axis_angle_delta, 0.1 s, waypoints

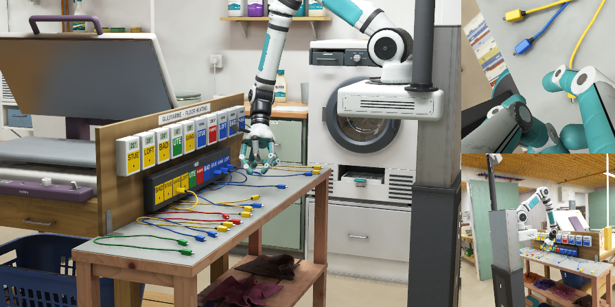R 444 93 99, -13 48 -87, 4 -87 -49, 39, tips 0 28 101, 19 -6 147, 16 22 108, -16 22 108, -19 -6 146. Base. Camera -346 2207 562, 38 -91 -18, -92 -38 0

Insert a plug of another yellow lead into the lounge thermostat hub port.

position: -1.1 4.9 -0.6; rotation: -0.03 -0.09 1.00 17.5; gripper: 3.9; thumb: 0.0 0.0 0.0; index: 0.0 0.0 0.0; middle: 0.0 0.0 0.0; ring: 0.0 0.0 -0.1; little: -0.1 0.0 0.0
base: 0.0 0.0 0.0
